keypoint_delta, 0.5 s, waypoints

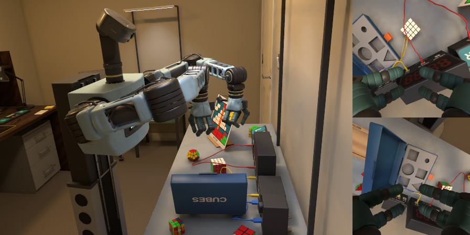R 60 411 983, 0 100 -1, -24 1 97, 23, tips 19 -20 109, 19 19 109, -19 20 109, -19 -20 109. L 218 456 1154, 0 100 0, 65 0 76, 23, tips 19 19 109, 19 -20 109, -19 -19 109, -19 20 109. Base. Camera 701, -2 32 95, 100 8 0

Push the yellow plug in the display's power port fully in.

R500500500499500504501500495t500501500i500500500m500499499r500500500 L511658431482500513520500485t500500500i500500500m500500500r500500500 B500500500
